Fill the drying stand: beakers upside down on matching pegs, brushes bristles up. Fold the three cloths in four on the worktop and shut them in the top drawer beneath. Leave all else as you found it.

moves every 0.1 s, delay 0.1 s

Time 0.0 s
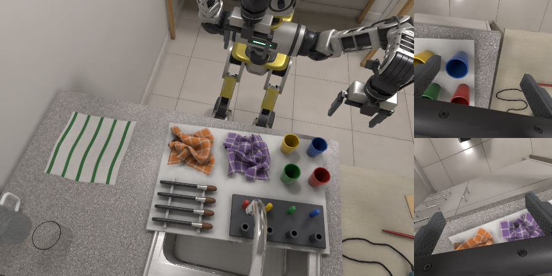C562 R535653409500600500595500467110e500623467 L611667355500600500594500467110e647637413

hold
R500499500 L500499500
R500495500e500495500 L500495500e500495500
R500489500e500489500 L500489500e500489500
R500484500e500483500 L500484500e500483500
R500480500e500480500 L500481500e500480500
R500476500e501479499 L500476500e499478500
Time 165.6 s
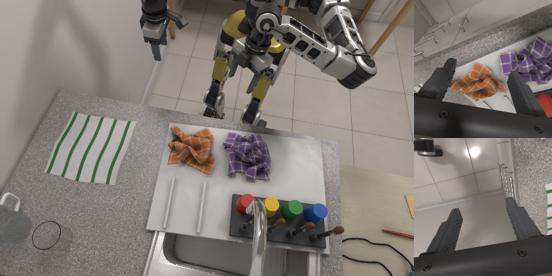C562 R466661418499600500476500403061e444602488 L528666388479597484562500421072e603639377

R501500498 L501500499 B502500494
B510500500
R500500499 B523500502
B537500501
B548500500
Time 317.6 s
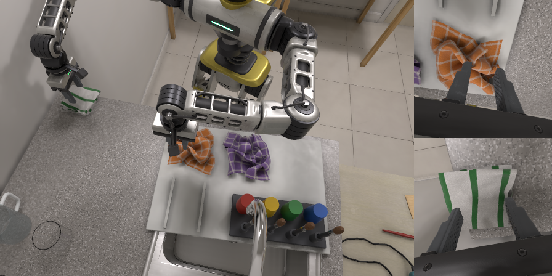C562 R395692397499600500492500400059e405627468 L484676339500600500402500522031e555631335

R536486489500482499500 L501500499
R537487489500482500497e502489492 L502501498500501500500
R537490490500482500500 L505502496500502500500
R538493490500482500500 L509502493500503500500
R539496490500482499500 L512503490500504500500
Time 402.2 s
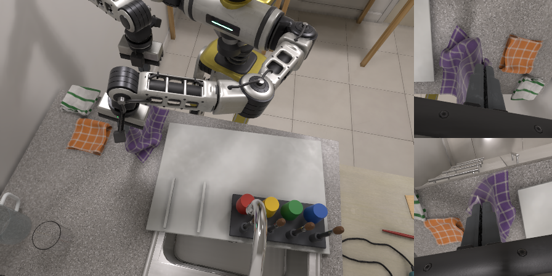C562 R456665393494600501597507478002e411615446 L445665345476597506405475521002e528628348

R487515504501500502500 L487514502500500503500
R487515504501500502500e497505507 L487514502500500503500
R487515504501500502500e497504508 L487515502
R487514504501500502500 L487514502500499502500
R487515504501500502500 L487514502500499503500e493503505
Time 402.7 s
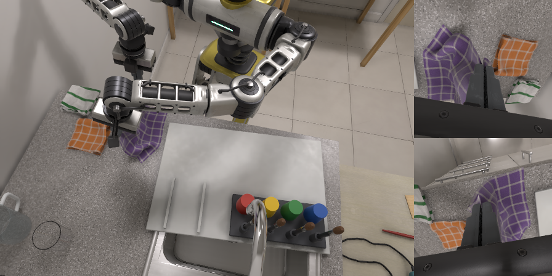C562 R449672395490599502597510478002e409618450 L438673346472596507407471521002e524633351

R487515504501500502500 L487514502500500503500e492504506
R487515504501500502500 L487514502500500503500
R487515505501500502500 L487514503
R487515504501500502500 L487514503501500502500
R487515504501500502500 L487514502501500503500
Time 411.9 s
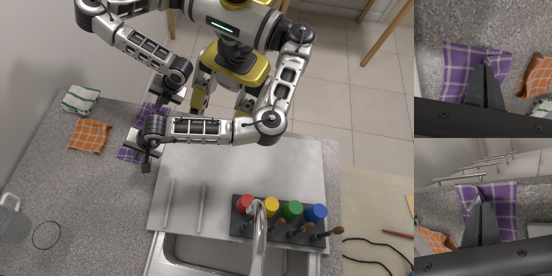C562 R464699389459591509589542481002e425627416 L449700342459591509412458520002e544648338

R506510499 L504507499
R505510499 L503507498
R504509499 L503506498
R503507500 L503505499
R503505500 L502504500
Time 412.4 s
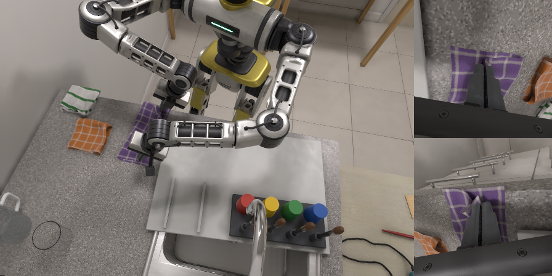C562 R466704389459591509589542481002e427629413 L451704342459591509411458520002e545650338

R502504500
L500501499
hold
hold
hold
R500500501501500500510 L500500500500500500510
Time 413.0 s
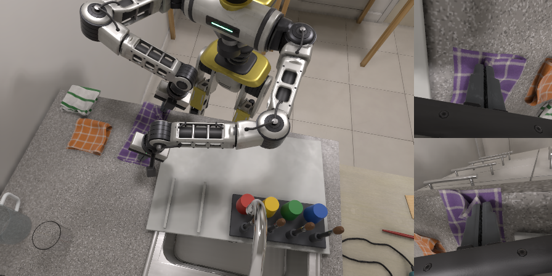C562 R466704389459591509589542480002e428630413 L451705342459591509411458520002e546651338

R501500501501500500505 L500499500500500500504
L501499500
R502500499 L502499500500500500506
R502500499500501500512 L502500500500500500513
R502500499 L502500500
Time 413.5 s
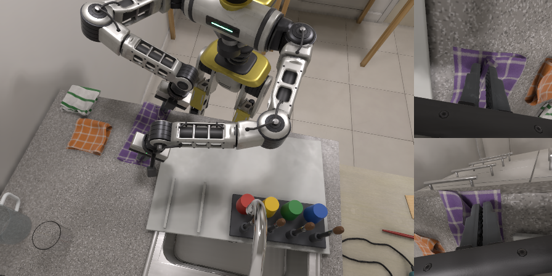C562 R467704389459591510589542480008e428630412 L452705341459591509411458520015e546651337

R502500499500500500513 L502500500500500500506
R502499499 L502499499
R503497499500500500503 L503497499500500500503
R504493499 L504494499
R505490498 L505490499
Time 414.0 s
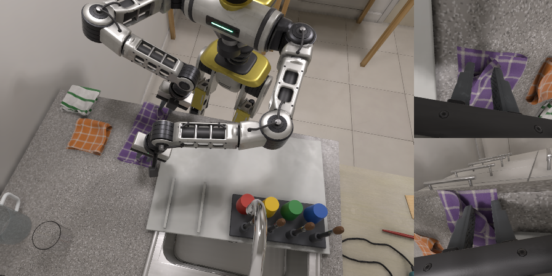C562 R469703388459591510588542480024e429629411 L453703341459591509411458520024e548650337

R506487498 L506486499
R504486499499500498506 L506485500500500498503
R500485499498500495500 L504486502499500495500
R496486499498500491509 L501487505498500491505
R492487499497500488500 L498487507497500488500
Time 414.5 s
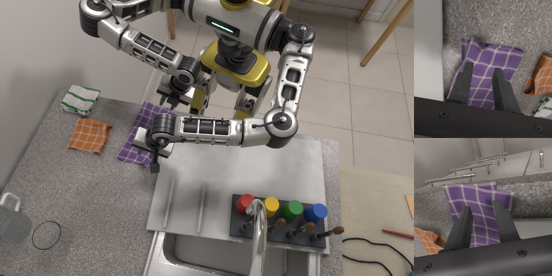C562 R470695388466594508591535480039e426626415 L456696342465594508409465520032e547645337

R489487500496500486509 L498487508496500486505
R489487500496500486500 L498487509495500485500
R489487499496500486509 L498487509496500486505
R490487499496500486500 L498487509496500486500
R491489500497500489503 L498489507497500488500
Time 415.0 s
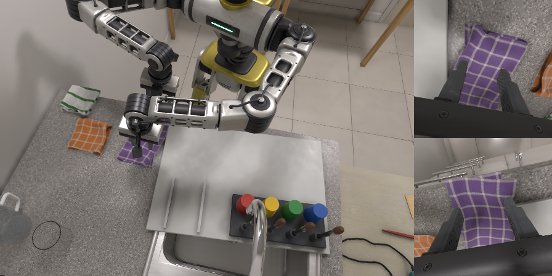C562 R464688387492600502597508478057e413628432 L454689346492600502403491522042e531637345

R494493501498500492500 L499492506498500492500
R497496499499500495500 L500495502498500496500
L500498501499500498500
R500500500
hold
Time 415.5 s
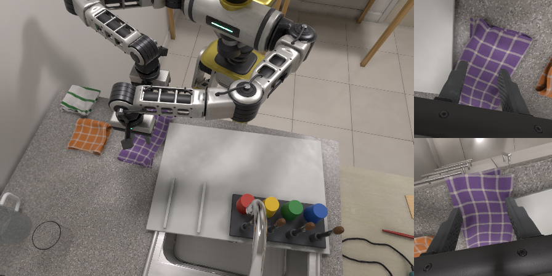C562 R462686387500600500598500478060e411629437 L454686348500600500402500522042e526634349

hold
R499503499 L499503498
R498507497 L497507497500500500492
R496512495 L494513496500500499500
R495516493500500500503 L492518494499500498492
R494519493 L491520494499500498500
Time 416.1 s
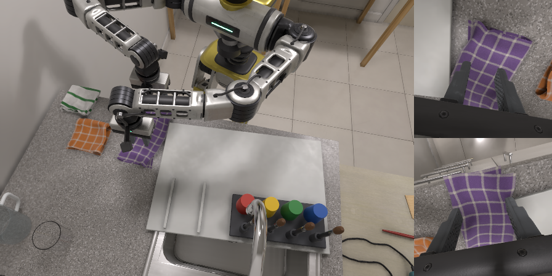C562 R461690385500600501598500478062e411632436 L452690347501600500402501522026e523637351

R493520493 L492521494499500498493
R493520492 L492521493499500498500
R494520493e501506496 L492521493499500498497
R496519494 L493519495
R497517496 L496517497
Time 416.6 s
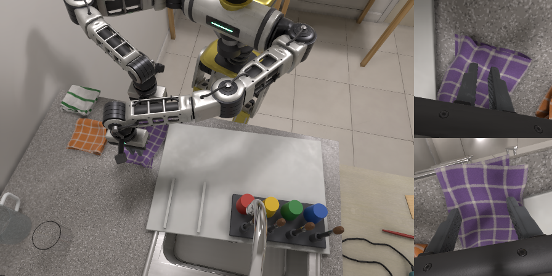C562 R458701381500600501598500478063e411636434 L448702343506600499403506522016e515644359

R499514498 L498514498
R499511499 L499511500500500500500
R500508500 L500508500
R500505500 L501505500500500500508
R500502501 L502502499500500501500
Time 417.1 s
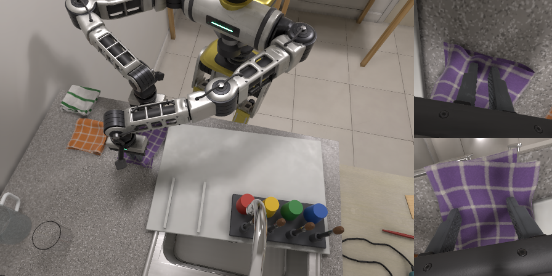C562 R457707380500600501598500478063e411639434 L447708342506600499403506522018e514647360

R498501501 L503502499500500501508
R497500502 L505501499501500501500
R497500503 L505501499501500501509e508497490
R497500503 L505501498e506496492
R496500504 L505501498500500500509
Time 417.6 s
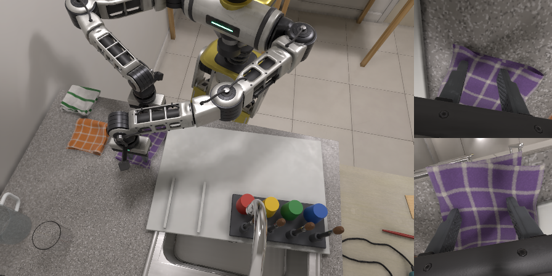C562 R456707381500600500598500478063e410639435 L449708342503600499402503522041e518646356

R496500504 L506501499500500500500
R496499502 L506501499500500500509
R497500503 L506501498
R496500503 L505501498500500500503
R497500502 L504501499
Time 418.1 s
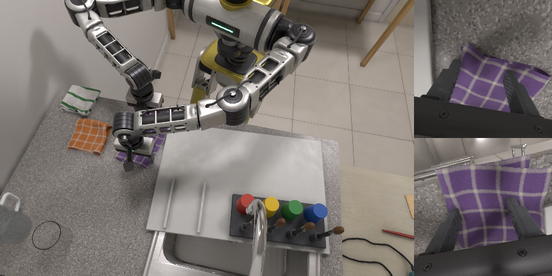C562 R454707383500600500598500478063e409639438 L452708341502600499402502522062e522645352

R498500501
L501501499
hold
hold
R501501500
L501501500500500500500
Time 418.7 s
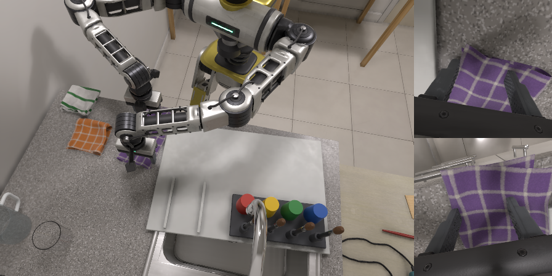C562 R454707384500600500598500478063e409639438 L453708341502600499402502522062e523645351

R501501500
R501502500 L500501500501500501500
hold
R500501500 L500501501
R498501501500499500500 L499501502500499500500
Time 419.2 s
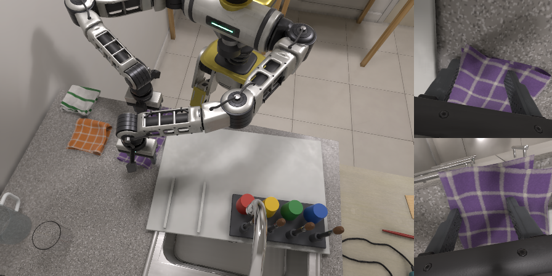C562 R454708384500600501598500478063e409640438 L453708341500600500402500522062e524645350

R497501503 L498501504
R496501505500499500500 L498501505500498500500
R495501505500498500500 L498501505
R494501505500498500500 L497501505500498500500
R494501505500498500500 L497501506
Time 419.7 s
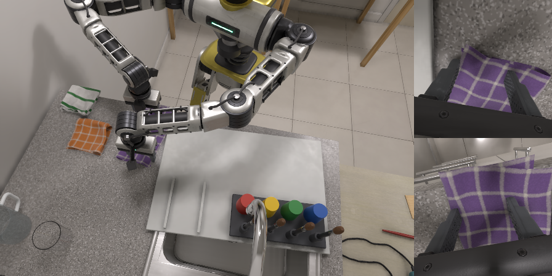C562 R452708386500600500598500481063e408640441 L452708343500600500402500519062e523646351

R495501505 L497501506500498500500
R495501505500498501500 L497501506
R495501505 L498501505500499500500
R496500504500499500500 L499499504
R498496502 L499495502
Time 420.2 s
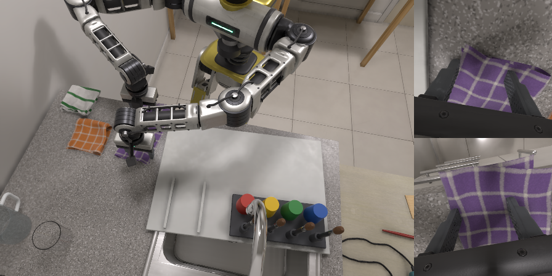C562 R449708388500600500599500484063e407640445 L450708346500600499401500516062e522646352

R499491500 L499489501
R500485500 L500483500
R500482501 L502479500500499500497
R500482501501502499500 L507478498
R500486502501505497500 L513479496500501500496
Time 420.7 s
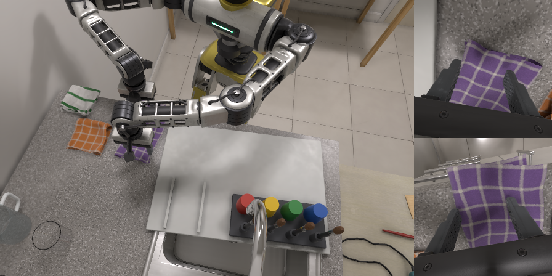C562 R449701389501600500599499483063e407637446 L451699346500600499401500516059e524641350

R500491504501510494500e498495509 L519481494
R501496506501513492500 L524481494501502500495
R501499507501515491500 L526482494
R501500507502515491497 L527483493500501499496
R500498506502515491500 L526481492500502499500
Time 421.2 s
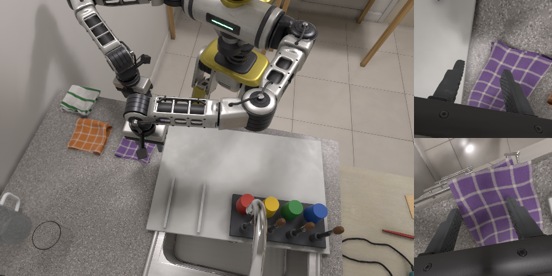C562 R449698392515599502591487460060e405637453 L464689343500600500402500518046e537635341

R501499507501515491500 L526482493500502500496
R501499507501515491500 L526482493500502500500
R501499507502515491500 L524483494
R500499506502515491500 L519487495
R500499506501515491497 L512492497e511493498
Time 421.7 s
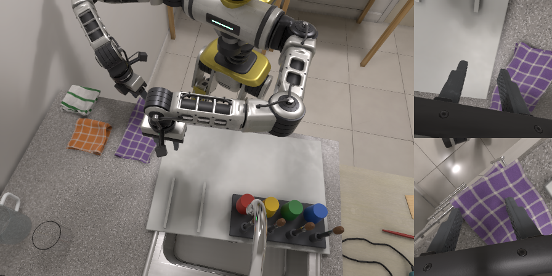C562 R449697395531595499572475436060e404639462 L477680340499600500402500521042e549631336

R501498506501515491500e501503519 L506496499500501499500
R501498506501515491500 L501499500500501499497
R500498505501515491500
R500499506502515491500 L500501500500500500497
R500498506502515491500 L500500500
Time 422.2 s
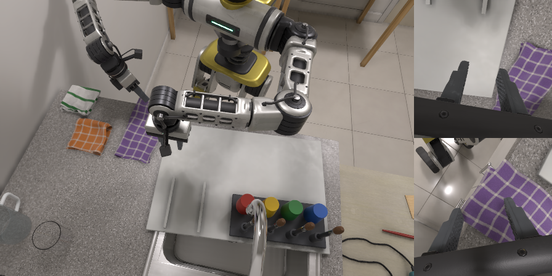C562 R449696398545589490546467417057e404641473 L479679340500600500402500522039e551629336

R500498506501515491497
R500498505501515491500
R500498505502515491500
R500498505502515491500
R499499505501515491497
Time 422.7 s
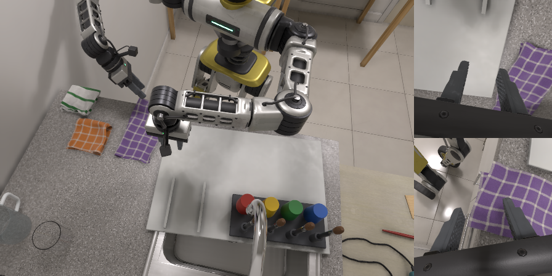C562 R449695401555581479515465407054e406643483 L479679340500600500402500522039e551629336

R499498505501515491500
R499498505501515491500
R499500505500514492500
R500502505498512493500
R501506505493508496500
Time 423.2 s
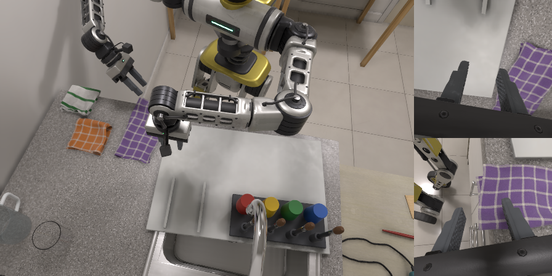C562 R448695404560572464484466407051e409643495 L479679340500600500402500522039e551629336

R503511505489504499500
R504515505486501501500
R505516505484499503503
R505517505482499503500e509502515
R505517505482499503500
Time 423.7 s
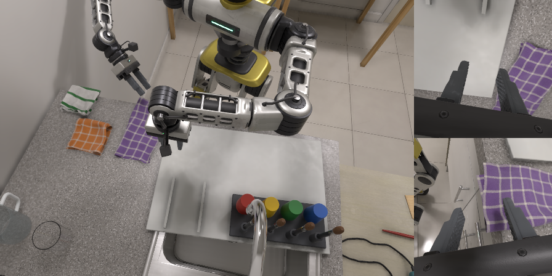C562 R451703407559559444482442420054e414643504 L479679340500600500402500522039e551629336

R505516505483499504500
R504514505485499504500
R503511504489499503500
R502508503492499502500
hold
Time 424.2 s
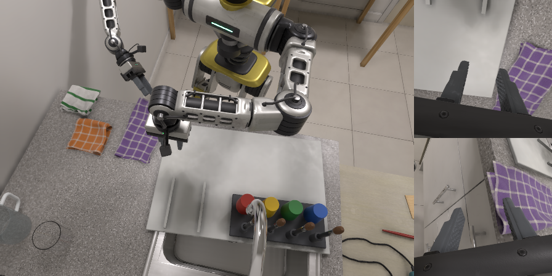C562 R452709409557546432486424436054e415644506 L479679340500600500402500522039e551629337

hold
R500500500
hold
R500500500500500500503
R500499499
R500499498500500500504
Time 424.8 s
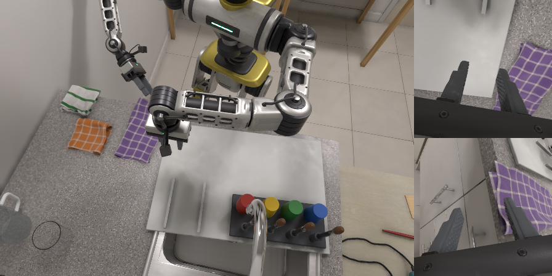C562 R452710409557546432486424437057e415644506 L479679340500600500402500522039e551629337

R501499496
R501499494500500500503
R501498491
R501498489
R502499486
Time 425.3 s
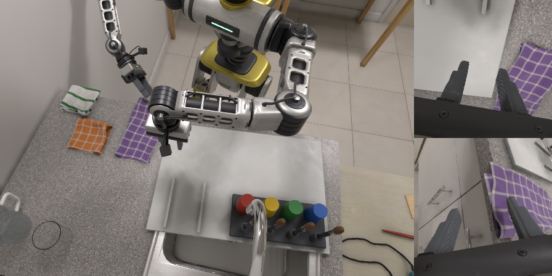C562 R453709405557546432486424437064e413645503 L479679340500600500402500522039e551629337

R503500483
R503500481
R503500481
R504500483e491501482
R504500485500500500492
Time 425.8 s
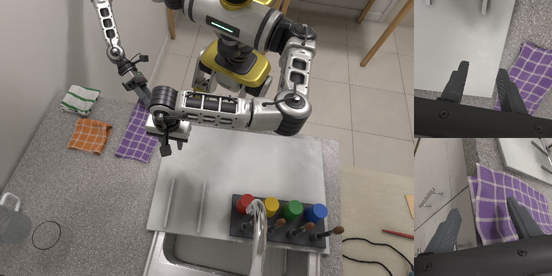C562 R455709396557546432486424437064e409647494 L479679340500600500402500522039e551629337

R502499490
R502498496500500500487
R502496501
R502496504500500500490
R501497505
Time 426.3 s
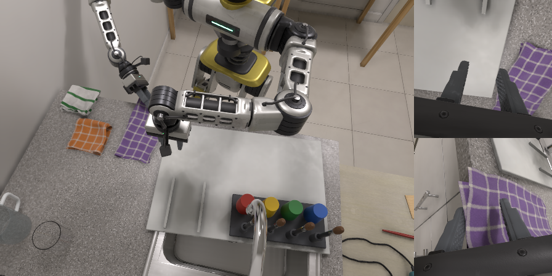C562 R457708394557546432486424437036e408647492 L479679340500600500402500522039e551629336

R501497505500500500491
R501498504
R501499503500500500491
R501499502
R501499502500500500492
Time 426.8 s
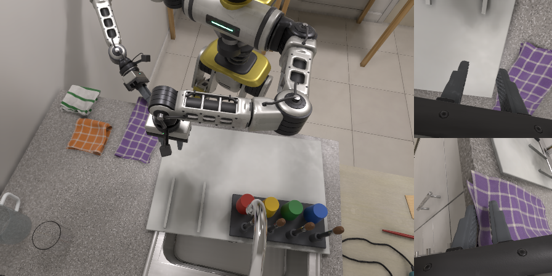C562 R457707396557546432486424437018e409646494 L479679340500600500402500522039e551629336

R500500502
R500501502500500500496
hold
R501501502
hold
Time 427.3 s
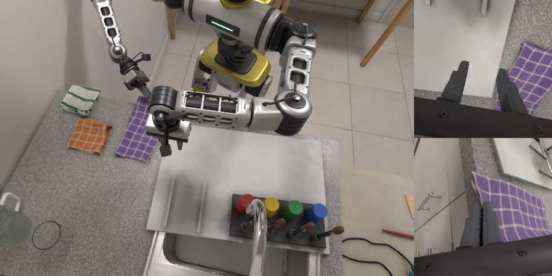C562 R457707397557546432486423437003e410646495 L479679340500600500402500522039e551629336

hold
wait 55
R500499500
R500497500501500500500
R500494499503500499500
R499491498504500499495
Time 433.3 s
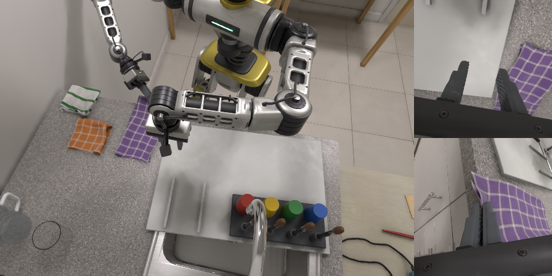C562 R457706397557546432486424436003e410646495 L479679340500600500402500522039e551629336

R499488497504500499500
R499487497505500498500
R498486496506500498500
R498485495507500497500
R498485493509500497500
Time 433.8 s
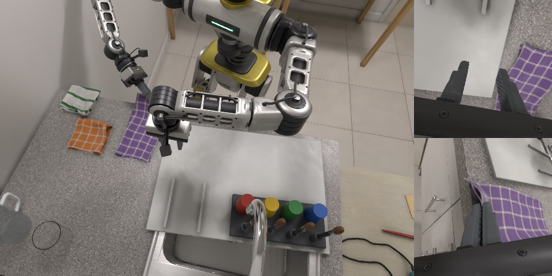C562 R457699395558551437484431429002e409644495 L479679340500600500402500522039e551629336

R497485491510500497500
R497485489511500496500
R496485488512500496500e492489480 Le500500501
R496486487512500496500
R495487487512500496500
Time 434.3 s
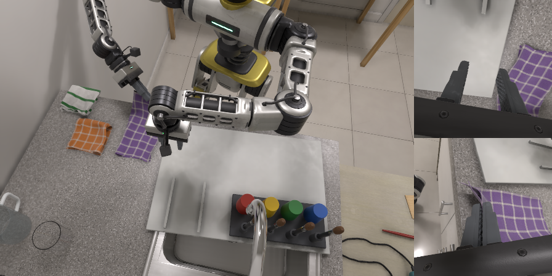C562 R455691390562560449481448417002e406639485 L479679340500600500402500522039e551629337

R495489485512500495500
R495491483513500496500
R495493482514500496500
R494494481514501496500
R493494481513501495500
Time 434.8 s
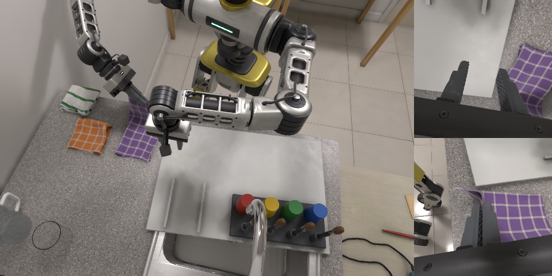C562 R453686381566566465478472407002e404633468 L479679340500600500402500522039e551629337

R493494481513500495500
R494496481513500496500
R495498481512500496500
R494501482511500496500
R494503482510500497500
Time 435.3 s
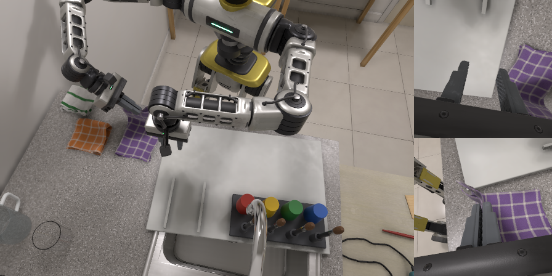C562 R450683370571568481477497403002e406631449 L479679340500600500402500522039e551629337

R494504482510501497500
R494505482510500497500
R495506483508500497500e510503469
R496506484507500498500
R496507487506500499500
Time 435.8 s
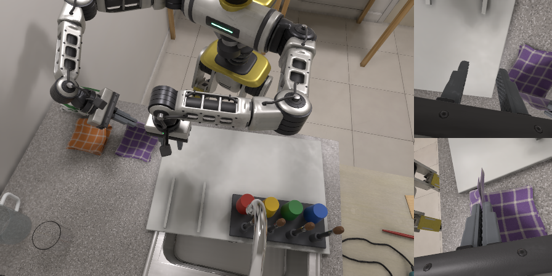C562 R448686361574566493477516404002e412633433 L479679340500600500402500522039e551629337

R496509488505500499500
R496510489503500499500
R497510490503500499500
R497510490503501499500
R497510490503501499500
